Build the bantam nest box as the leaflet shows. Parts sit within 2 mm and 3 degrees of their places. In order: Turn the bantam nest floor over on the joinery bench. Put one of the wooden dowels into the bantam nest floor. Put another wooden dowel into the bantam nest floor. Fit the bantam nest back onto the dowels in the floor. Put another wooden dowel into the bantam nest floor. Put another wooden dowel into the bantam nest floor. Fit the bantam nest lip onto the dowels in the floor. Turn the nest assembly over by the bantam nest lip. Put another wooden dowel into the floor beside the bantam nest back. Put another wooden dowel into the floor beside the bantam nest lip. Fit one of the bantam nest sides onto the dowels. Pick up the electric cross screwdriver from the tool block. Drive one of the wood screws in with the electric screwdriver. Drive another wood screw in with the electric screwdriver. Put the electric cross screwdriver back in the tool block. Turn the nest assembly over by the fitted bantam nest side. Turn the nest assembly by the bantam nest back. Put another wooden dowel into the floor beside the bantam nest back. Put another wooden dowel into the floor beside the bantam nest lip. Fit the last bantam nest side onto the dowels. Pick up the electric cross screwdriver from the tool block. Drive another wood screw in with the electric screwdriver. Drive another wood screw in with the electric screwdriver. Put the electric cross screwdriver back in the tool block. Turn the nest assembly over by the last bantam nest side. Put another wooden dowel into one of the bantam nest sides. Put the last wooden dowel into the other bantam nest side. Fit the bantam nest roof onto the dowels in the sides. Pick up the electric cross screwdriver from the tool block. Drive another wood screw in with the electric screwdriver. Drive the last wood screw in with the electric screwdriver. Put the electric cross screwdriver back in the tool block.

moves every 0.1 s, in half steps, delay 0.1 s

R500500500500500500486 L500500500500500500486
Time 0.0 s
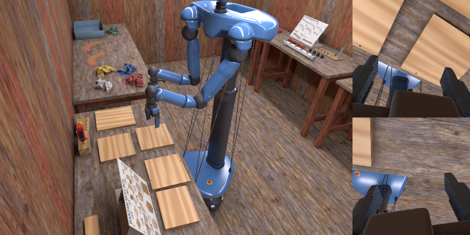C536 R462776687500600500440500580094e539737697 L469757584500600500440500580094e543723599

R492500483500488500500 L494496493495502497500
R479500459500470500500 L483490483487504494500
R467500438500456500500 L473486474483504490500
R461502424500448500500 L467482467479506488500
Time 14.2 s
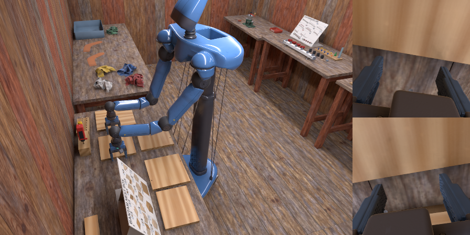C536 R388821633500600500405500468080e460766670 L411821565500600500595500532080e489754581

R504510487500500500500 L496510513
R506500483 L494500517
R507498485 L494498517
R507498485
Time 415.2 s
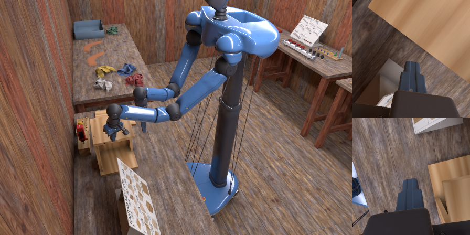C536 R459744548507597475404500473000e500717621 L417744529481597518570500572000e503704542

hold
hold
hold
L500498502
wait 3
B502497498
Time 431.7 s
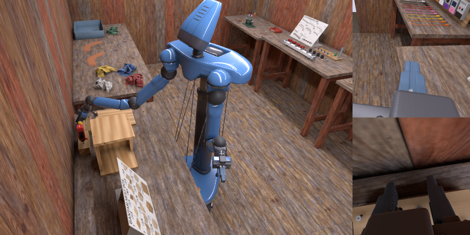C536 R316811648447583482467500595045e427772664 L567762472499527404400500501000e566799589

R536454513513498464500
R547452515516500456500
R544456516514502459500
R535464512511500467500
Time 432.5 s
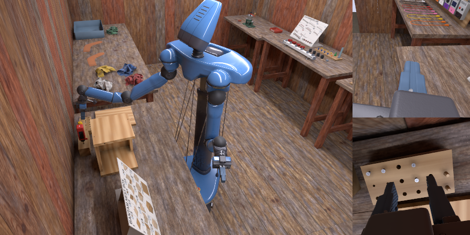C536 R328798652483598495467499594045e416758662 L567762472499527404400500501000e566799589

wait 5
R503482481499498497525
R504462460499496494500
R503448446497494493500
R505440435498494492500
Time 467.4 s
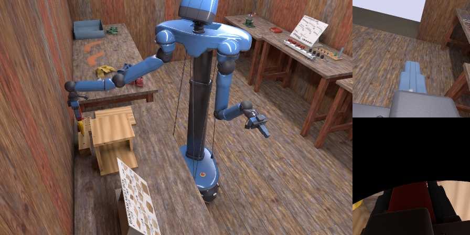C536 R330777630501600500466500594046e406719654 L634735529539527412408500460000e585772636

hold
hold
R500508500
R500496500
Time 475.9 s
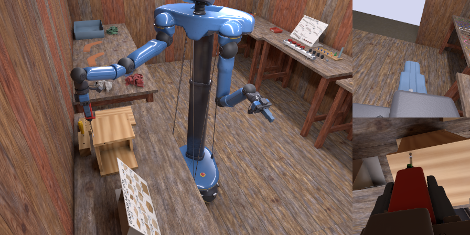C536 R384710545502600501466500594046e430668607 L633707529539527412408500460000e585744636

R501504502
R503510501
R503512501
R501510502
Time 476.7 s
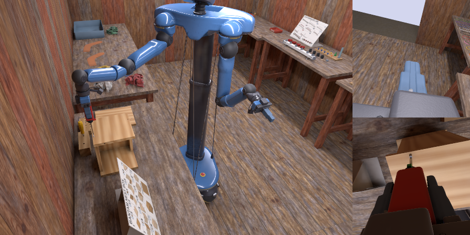C536 R385713545501600500466500594046e431670607 L634707530539527412408500460000e585743636

R500528500
R498534501
R497538499
R497540499
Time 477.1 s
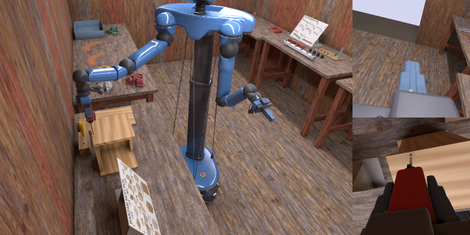C536 R385713545500600499466501594046e431670607 L634707530538527412408500460000e585743636

R497542499
R497542499502502496500
R497544499
R497544499
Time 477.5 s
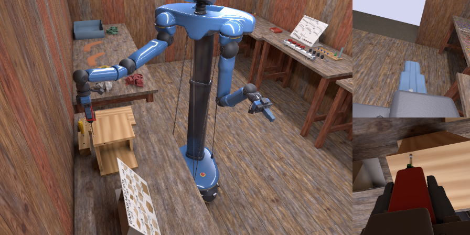C536 R385714545501600499466501594046e431671607 L634707530538527412408500460000e585743636

hold
R497544499
R499544498
R499544498
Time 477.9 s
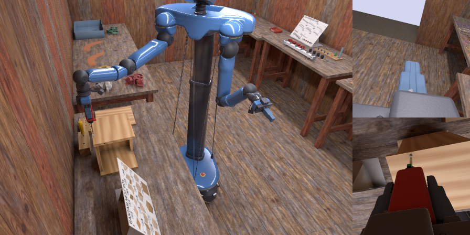C536 R385714545501600499466501594046e431671608 L634707530538527412408500460000e585744636

R497544499
R497544499
R497546499
hold
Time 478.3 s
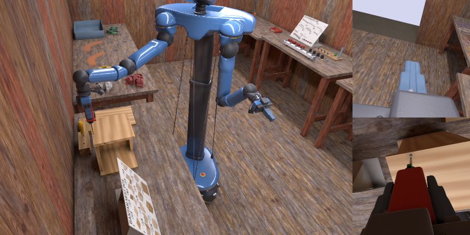C536 R385715545501600499466501594046e431671608 L634707530538527412408500460000e585744636

hold
hold
R499546498
hold
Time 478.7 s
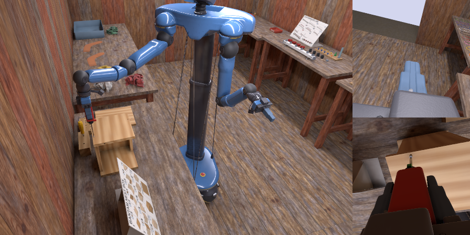C536 R385715545501600499466501594046e431672608 L634707530538527412408500460000e585744636

hold
R497546499
hold
hold
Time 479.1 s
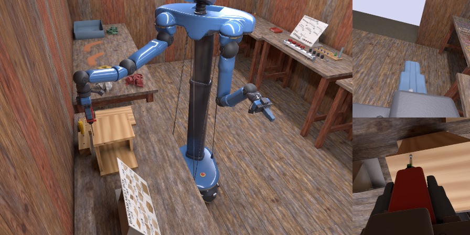C536 R385715545500600499466501594046e431672608 L634707530538527412408500460000e585744636

R499546498
R499546498
hold
R497546499
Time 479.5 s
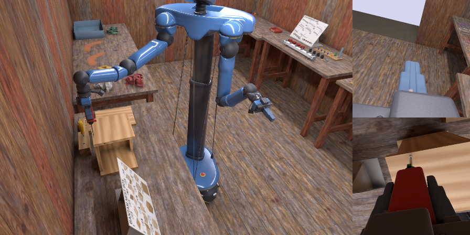C536 R385716545500600499466501594046e431672608 L634707530538527412408500460000e585744636

R497546499
R497546499
R499546498
R499546498
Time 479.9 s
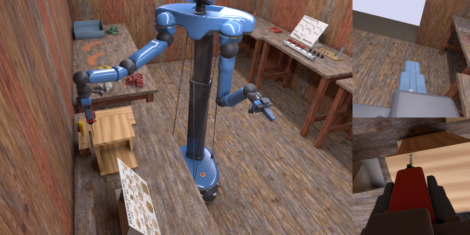C536 R385716545500600499466501594046e431672608 L634707530538527412408500460000e585744636

hold
R497546499
R497546499
R497546499
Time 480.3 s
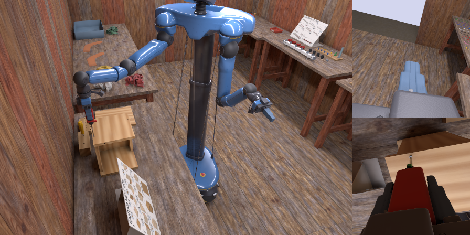C536 R385716545500600499466501594046e431672608 L634707530538527412408500460000e585744636

R499546498
R499546498
R499548498
hold
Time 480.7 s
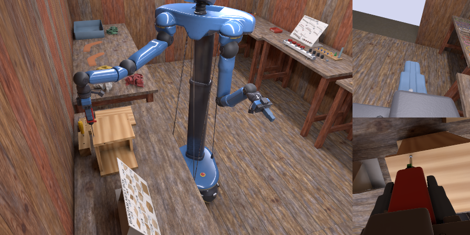C536 R385717545500600499466501594046e431672608 L634706530538527412408500460000e585744636

hold
hold
hold
hold
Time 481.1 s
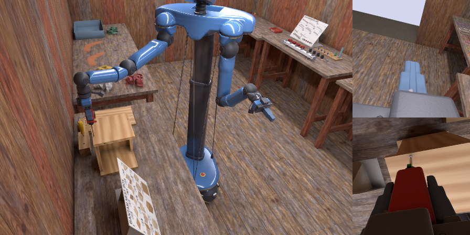C536 R385717545500600499466501594046e431673608 L634707530538527412408500460000e585744636

R497544499
hold
R497544499
R499544498
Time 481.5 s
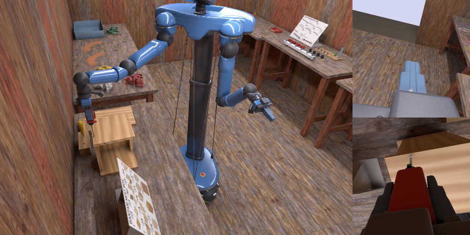C536 R385717545501600499465501594046e431673608 L634707530538527412408500460000e585744636

R499544498
R499546498
hold
hold
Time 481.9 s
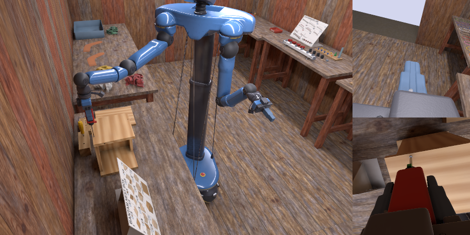C536 R385718545500600499465501594046e431673608 L634706530538527412408500460000e585744636

R497546499
hold
R497546499
hold
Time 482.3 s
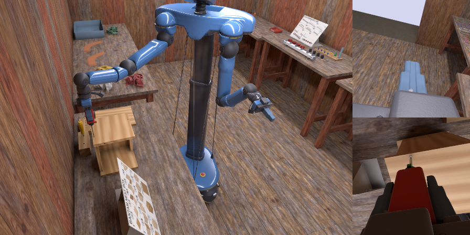C536 R385718545500600499465501594046e431673608 L634706530538527412408500460000e585744636

R499546498
R499546498
hold
R497546499
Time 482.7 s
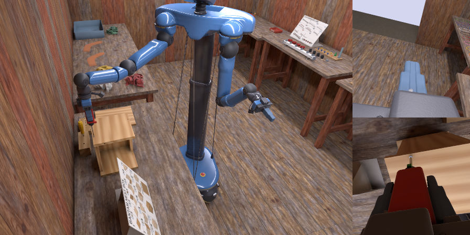C536 R385718545500600499465501594046e431673608 L634706530538527412408500460000e585744636

R497546499
hold
R499548498
hold
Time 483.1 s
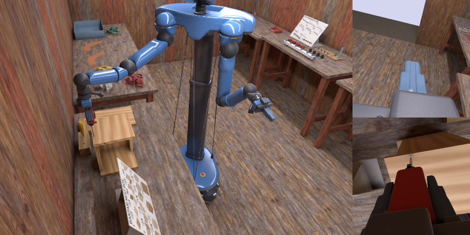C536 R385719545500600499465501594046e431673608 L634706530538527412408500460000e585744636

hold
hold
hold
R497546499
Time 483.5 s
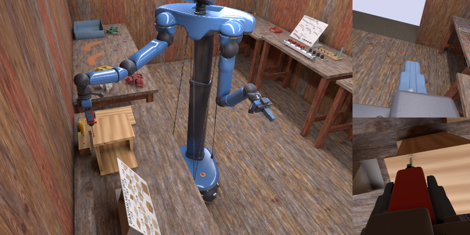C536 R385719545500600499465501594046e431673608 L634706530538527412408500460000e585744636

hold
R497548499
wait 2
R495522496
R492496496
R488474501
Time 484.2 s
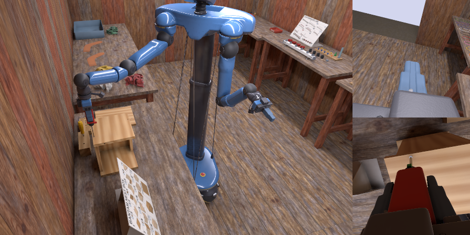C536 R385719545501600500466501594046e431671608 L634707530539527412408500460000e585744636

R485456510
R471460532499498503500
R459484557502498499500
R443506572503500498500
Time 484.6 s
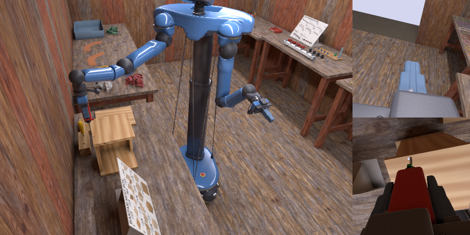C536 R379713549502600501466500594046e427669610 L633707529539527412408500460000e585744635

R432522582503500498500
R428532590502498496500
R428536597504498495500
R435536604504500495500
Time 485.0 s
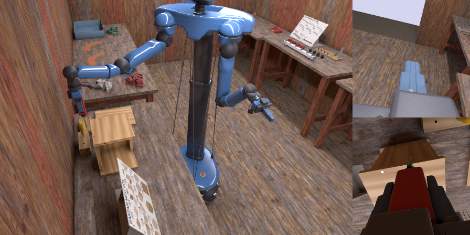C536 R364718568505600503465499594046e418676621 L633707529539527412408500460000e585744635

R444536607502500496500
R448536610502500496500
R448536610
R450540608501500497500
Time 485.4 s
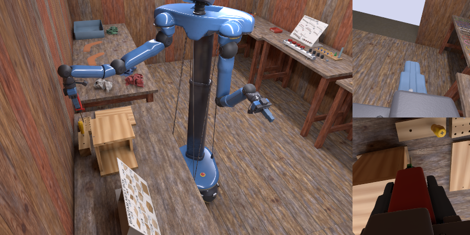C536 R351727591509599505465498594046e411683633 L633707529539527412408500460000e585744635

R453540609
R455538612498502501500
R459538614
R462536615498500504500
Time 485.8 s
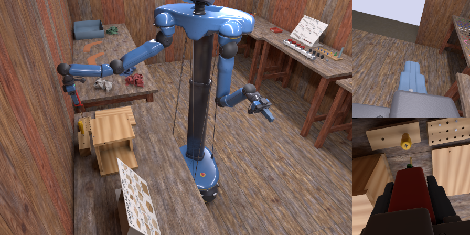C536 R340736616509599504466499594046e407690647 L633707529539527412408500460000e585744635

R464532611497500507500
R470530602497500507500
R474526590499502506500
R479520572499502506500
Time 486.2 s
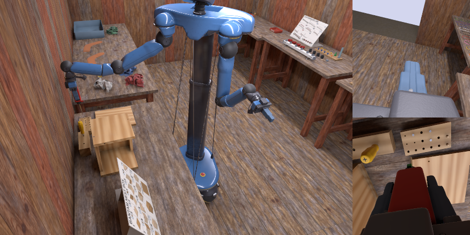C536 R333744640505600502466500594046e406696660 L633706529539527412408500460000e585744636

R485516556499500506500
R490510543499500506500
R493506533
R496502519
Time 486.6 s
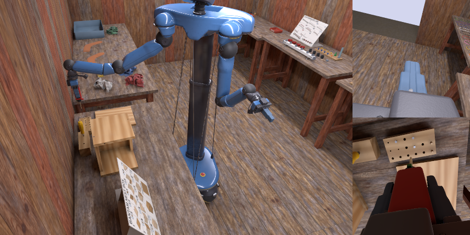C536 R329748652502600501467500594046e407698666 L633707529539527412408500460000e585744636

hold
hold
hold
hold
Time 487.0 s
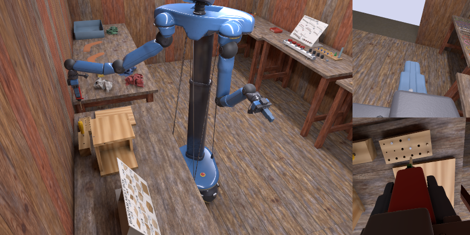C536 R329748653502600501467500594046e406698666 L633707529539527412408500460000e585744636

hold
R502498499
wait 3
R503500501 L500504500
R503512501e503520501 L500516500e500516500
R500528500e502536499 L503532501e501534497
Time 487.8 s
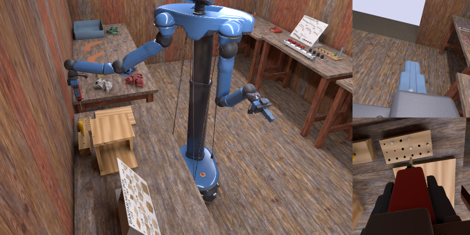C536 R329749653501600501467500594046e407700666 L633707529539527412408500460000e585745636

R500542500e500544500 L503544501e500544500
R500548500e502544499 L500550500e497542507
R500546500e503544501 L500548500e497540507
R500540500e502542499 L500544500e499540503
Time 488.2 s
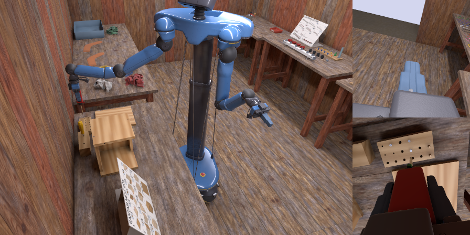C536 R329760653502600501467500594046e407710666 L633718529539527412408500460000e585754637

R500536500e500542500 L503540501e500540500
R503534501e500542500 L503538501e501540497
R503526501e500540500 L503530501e504540492
R500512500e500526500 L500516500e504526492
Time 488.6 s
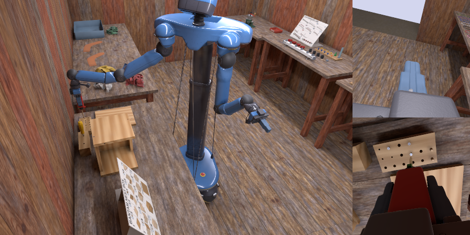C536 R329768653501600501467500594046e407716666 L633726529539527412408500460000e585761637

hold
hold
hold
hold
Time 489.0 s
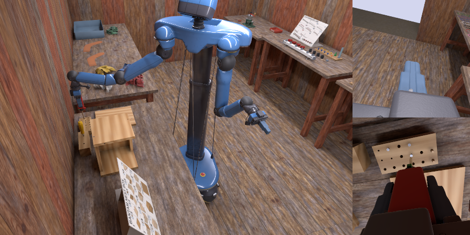C536 R329769653501600501467500594046e407720666 L633727529539527412408500460000e585765635

R504508502 L503500501
R506520506
R503520505
R501514502
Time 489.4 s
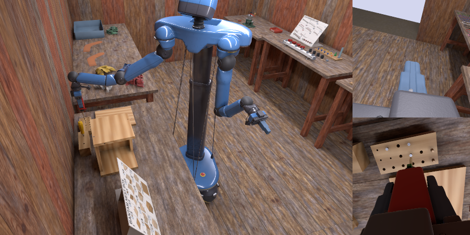C536 R330773654502600501467500594046e407721666 L633728529539527412408500460000e585765635

R500510500
R503510501
R500514500
R500520500
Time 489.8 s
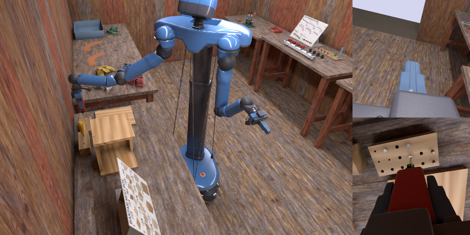C536 R330776654502600501467500594046e408721666 L633727529539527412408500460000e585765635

R503516501
hold
hold
hold
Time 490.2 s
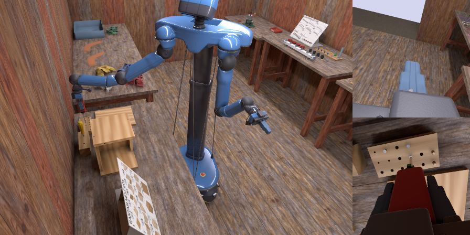C536 R330777654501600501467500594046e408721666 L634728529539527412408500460000e585765636

hold
hold
hold
R501508502
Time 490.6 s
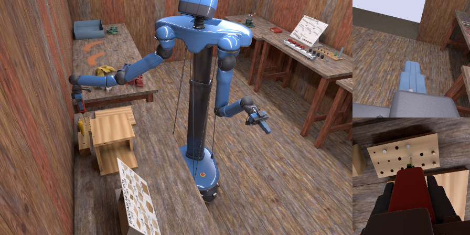C536 R330777654501600501467500594046e408721666 L634728529539527412408500460000e585765636

R500496500
R500480500
R500462500
R503452501
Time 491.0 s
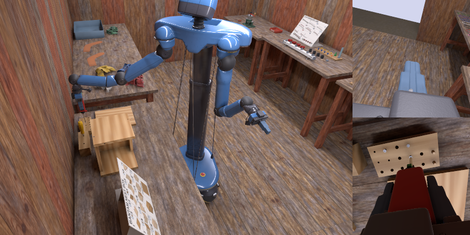C536 R329775654502600501467500594046e407721666 L633727529539527412408500460000e585765635

R503452501
R503454501
R500458500
R498466501
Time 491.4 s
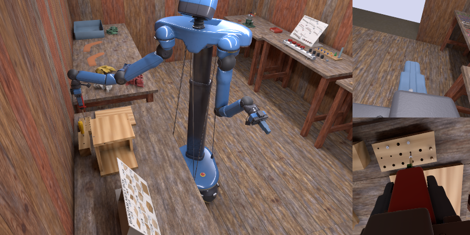C536 R330765654501600501467500594046e407720666 L633728529539527412408500460000e585765635

R500480500
hold
hold
hold
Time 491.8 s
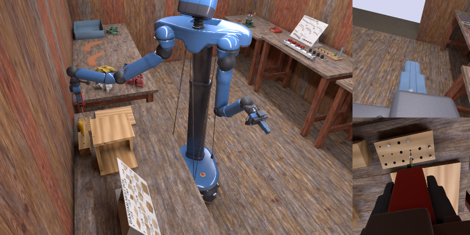C536 R330762654502600501467500594046e406719666 L633728529539527412408500460000e585765635

R500492500 L500496500
R500482500e500484500 L500486500e500486500
R501468502e500470500 L501472502e499468503
R501454502e500460500 L503458501e500460500
R503446501e499456498 L503450501e504458492
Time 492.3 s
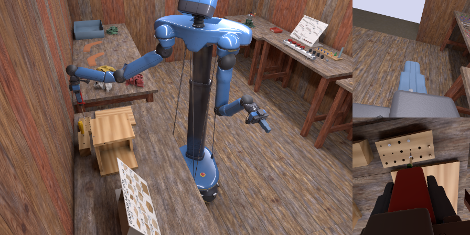C536 R329757654502600501467500594046e406713666 L633723529539527412408500460000e585759635

R503446501e499456498 L503450501e503458493
R500454500e500458500 L501458502e500458500
R500460500e500460500 L500462500e499460503
R500458500e500460500 L500460500e500460500
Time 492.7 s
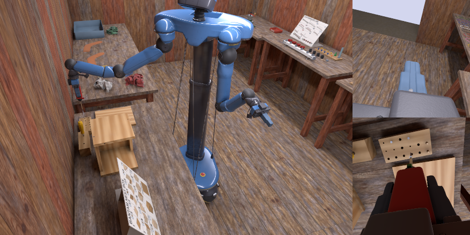C536 R330747654501600501467500594046e406706666 L633713529539527412408500460000e586752634

R500458500e500460500 L502460499e500460500
R500456500e500460500 L503460501e500460500
R503458501e500462500 L503462501e498460501
R503462501e502462499 L501468502e497460507
